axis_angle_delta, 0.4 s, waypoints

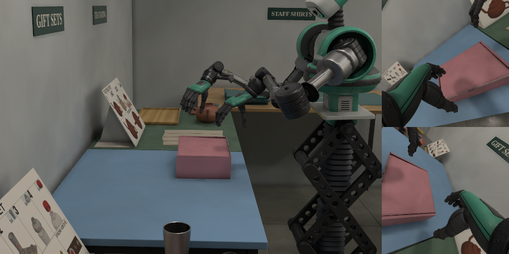R 549 -162 199, 23 10 -97, 54 82 21, 83, tips 15 -3 124, 21 95 126, 4 96 125, -13 96 122, -28 97 106. L 405 52 193, 9 1 -100, -99 -14 -9, 90, tips 15 5 125, 21 -100 125, 4 -100 126, -12 -100 121, -28 -100 104. Base. Camera 542 1999 644, 1 -97 -23, -100 -1 2

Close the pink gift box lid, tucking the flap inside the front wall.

right position: -5.7 -2.2 2.7; rotation: 0.17 0.37 -0.91 20.6; gripper: 8.4; thumb: 0.0 0.0 0.0; index: 0.0 0.0 0.0; middle: 0.0 0.0 0.0; ring: 0.0 0.0 0.0; little: 0.0 0.0 0.0
left position: -1.6 5.2 3.3; rotation: 0.70 0.68 0.21 0.3; gripper: 9.0; thumb: 0.0 0.0 0.0; index: 0.0 0.0 0.0; middle: 0.0 0.0 0.0; ring: 0.0 0.0 0.0; little: 0.0 0.0 0.0
base: 0.0 0.0 0.0
